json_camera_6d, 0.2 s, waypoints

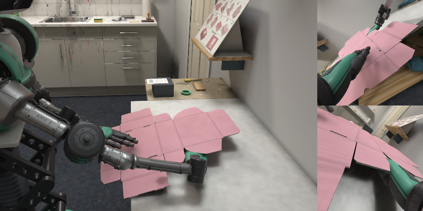R 114 244 1009, 4 68 73, 10 -73 68, 30, tips 58 103 74, 27 143 97, 5 154 102, -18 145 97, -39 121 88. L -180 188 1041, 31 88 35, -95 29 12, 29, tips 55 -104 75, 27 -141 100, 4 -153 102, -18 -144 99, -39 -121 88. Base. Camera 1415, 1 -90 -43
{"right": {"position": [0.114, 0.244, 1.009], "rotation": [-0.994, -0.050, 0.097, 0.102, -0.731, 0.675], "gripper": 0.030, "thumb": [0.058, 0.103, 0.074], "index": [0.027, 0.143, 0.097], "middle": [0.005, 0.154, 0.102], "ring": [-0.018, 0.145, 0.097], "little": [-0.039, 0.121, 0.088]}, "left": {"position": [-0.180, 0.188, 1.041], "rotation": [-0.006, 0.373, -0.928, -0.950, 0.287, 0.122], "gripper": 0.029, "thumb": [0.055, -0.104, 0.075], "index": [0.027, -0.141, 0.100], "middle": [0.004, -0.153, 0.102], "ring": [-0.018, -0.144, 0.099], "little": [-0.039, -0.121, 0.088]}, "base": [0.000, 0.000, 0.000]}

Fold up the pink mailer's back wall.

{"right": {"position": [0.114, 0.244, 1.009], "rotation": [-0.994, -0.051, 0.097, 0.104, -0.731, 0.674], "gripper": 0.030, "thumb": [0.055, 0.104, 0.074], "index": [0.027, 0.143, 0.097], "middle": [0.004, 0.153, 0.103], "ring": [-0.018, 0.145, 0.097], "little": [-0.040, 0.123, 0.085]}, "left": {"position": [-0.151, 0.192, 1.041], "rotation": [-0.006, 0.372, -0.928, -0.949, 0.290, 0.122], "gripper": 0.029, "thumb": [0.056, -0.103, 0.075], "index": [0.027, -0.144, 0.096], "middle": [0.004, -0.153, 0.102], "ring": [-0.018, -0.145, 0.097], "little": [-0.040, -0.123, 0.085]}, "base": [0.000, 0.000, 0.000]}
